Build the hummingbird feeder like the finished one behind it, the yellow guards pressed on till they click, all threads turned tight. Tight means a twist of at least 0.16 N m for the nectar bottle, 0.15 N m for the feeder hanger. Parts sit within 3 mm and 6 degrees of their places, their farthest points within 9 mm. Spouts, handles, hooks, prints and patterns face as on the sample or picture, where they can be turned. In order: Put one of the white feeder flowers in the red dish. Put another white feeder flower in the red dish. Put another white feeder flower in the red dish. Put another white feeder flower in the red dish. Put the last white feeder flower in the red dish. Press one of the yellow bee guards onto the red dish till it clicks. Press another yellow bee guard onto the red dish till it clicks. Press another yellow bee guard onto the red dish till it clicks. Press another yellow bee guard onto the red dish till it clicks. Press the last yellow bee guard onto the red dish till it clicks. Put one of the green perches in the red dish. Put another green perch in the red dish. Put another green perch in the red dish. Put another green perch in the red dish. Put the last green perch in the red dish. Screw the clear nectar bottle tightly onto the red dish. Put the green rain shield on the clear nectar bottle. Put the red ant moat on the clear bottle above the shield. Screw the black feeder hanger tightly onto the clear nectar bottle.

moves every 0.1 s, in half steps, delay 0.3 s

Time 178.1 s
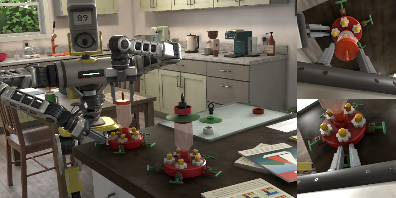C513 R449616580581558512515500401015e339555583 L468580584500600499599499488055e517541634

L500500500500526500500
hold
hold
L500500500500500500513
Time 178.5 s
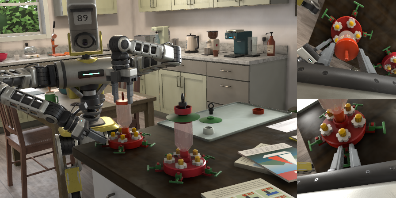C513 R449616580581558512515500401015e339555583 L468580584500600500582500442055e517543634

hold
hold
hold
L500500500500484500500
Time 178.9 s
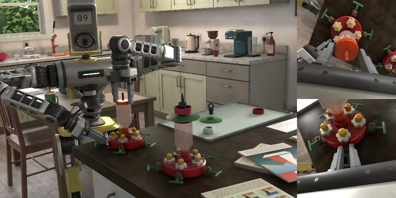C513 R449616580581558512515500401015e339555583 L468580584500600499582500442068e517543634

L500500500500440500500
L500500500500404500500e500484506
L500500500500392500500
L500500500500392500500
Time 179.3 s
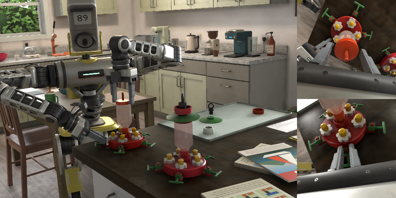C513 R449616580581558512515500401015e339555583 L468580584500600499592499460068e517543634

L500500500499392502500
L500500500499390502500
L500500500499390502500
L500500500500390500500e498480508
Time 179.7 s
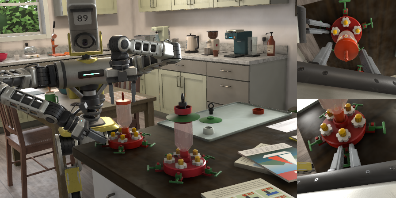C513 R449616580581558512515500401015e339555583 L468580584501600499592500539068e517540635

L500500500500390500500
L500498500499390502500
L500500500499390502500
L500500500500390500500
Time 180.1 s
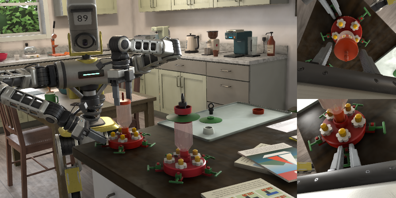C513 R449616580581558512515500401015e339555583 L468580584501600499532500595068e516536636

L500500500500390500500
L500500500499390502500e496478507
L500500500499392502500
L500500500500392500500
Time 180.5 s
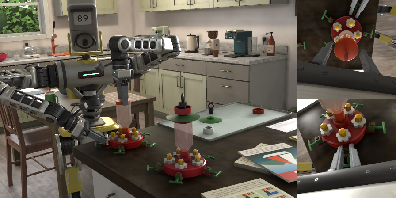C513 R449616580581558512515500401015e339555583 L468580584501600499452501588068e516533637

L500500500500390500500
L500500500499390502500
L500500500499390502500
L500500500500390500500e489474509
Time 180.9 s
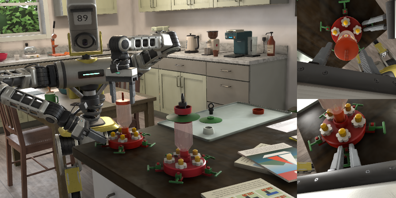C513 R449616580581558512515500401015e339555583 L468580584501600499403501523068e515529639

L500500500500390500500
L500500500500390500500
L500500500499392502500
L500500500499392502500
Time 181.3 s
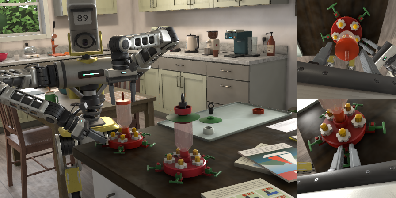C513 R449616580581558512515500401015e339555583 L468580584501600499417500444068e513524641

L500500500499390502500
L500500500500408500500e483474509
L500500500500450500500
hold
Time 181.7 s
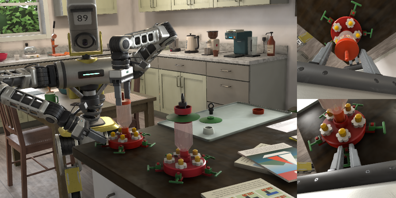C513 R449616580581558512515500401015e339555583 L468580584500600499486499401068e511520642

L500500500
hold
hold
L500500500500500500484
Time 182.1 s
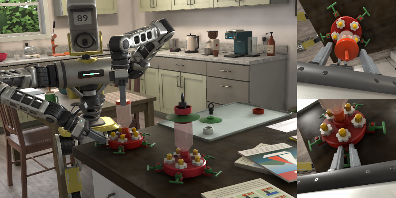C513 R449616580581558512515500401015e339555583 L468580584500600499508499400068e509517643

hold
hold
hold
L500500500500504500500
L500500500500536500495
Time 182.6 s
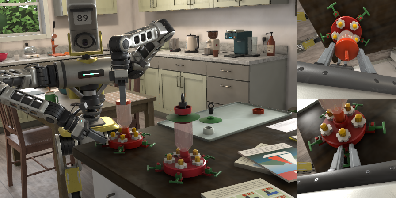C513 R449616580581558512515500401015e339555583 L468580584500600499508499400055e509517643

L500500500501578498500
L500500500501602498500
L499500502501608498500
L499500502501608498500
L502502501501606498500
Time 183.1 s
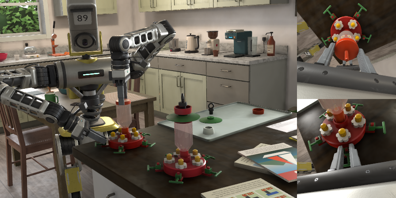C513 R449616580581558512515500401015e339555583 L468580583501600499469499405055e511521642

L502502501502606499500
L500502500501608498500e504516493
L500502500501608498500
L500502500501608496500
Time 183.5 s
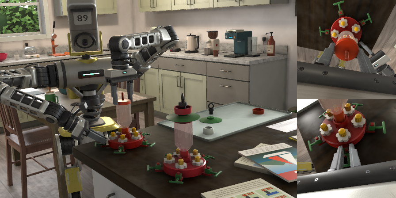C513 R449616580581558512515500401015e339555583 L468580584500600498410499457055e514526640

L502502501501608496500
L502502501499606498500
L502502501499606498500
L501502498499608498500e502512494
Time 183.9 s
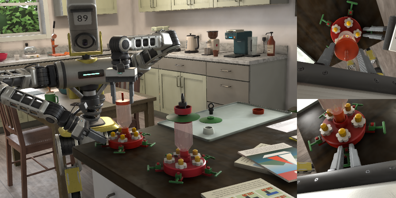C513 R449616580581558512515500401015e339555583 L468580584500600499407500537055e515531638

L501502498499608498500
L501502498499608498500
L501502498499608498500
L501502498498606499500
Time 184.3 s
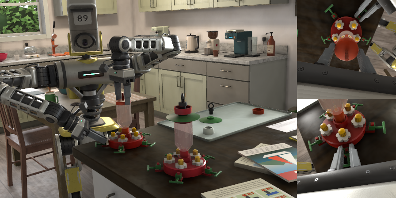C513 R449616580581558512515500401015e339555583 L468580584500600500462500593055e516534637

L500502500498606499500
L500502500498608499500e504510499
L500502500498608499500
L500502500500608500500
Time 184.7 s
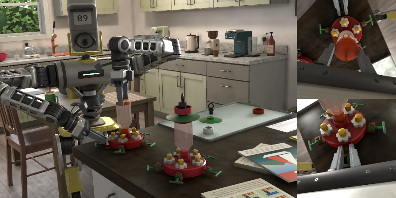C513 R449616580581558512515500401015e339555583 L468580584501600500541500591055e517538635

L500502500500608500500
L500502500500604500500
L500502500502572501500
L500502500502530501500
